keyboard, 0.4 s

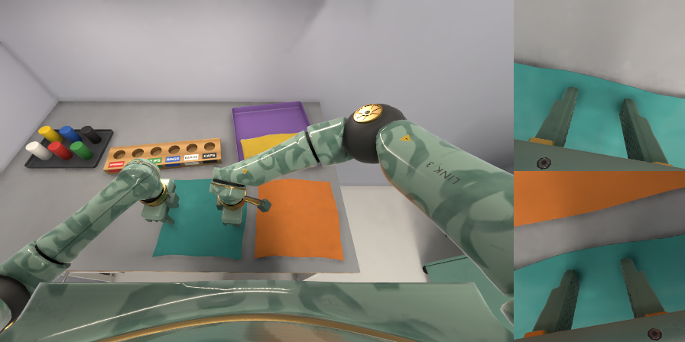R -60 605 226, 0 100 1, -5 1 -100, 43. L -262 605 235, 0 100 0, 5 0 100, 44. Base. Head 0 57. Camera 1419, 0 84 54, 100 0 0

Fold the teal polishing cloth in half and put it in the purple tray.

R> x8 L> x10
